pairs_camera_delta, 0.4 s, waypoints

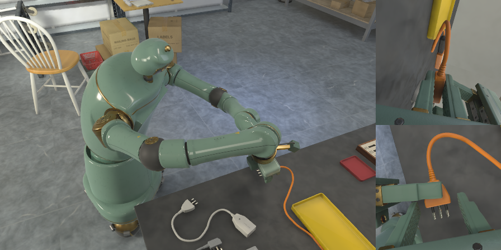R 238 145 873, 22 52 82, 33 76 -57, 55. L 260 144 886, 20 77 -61, 8 -63 -77, 13. Camera 741, 0 -77 -64

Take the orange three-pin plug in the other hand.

R: position x=-6 y=+0 z=-5 rotation rx=-0.5 ry=+0.7 rz=+0.7 | L: position x=+3 y=-1 z=+1 grip=-13
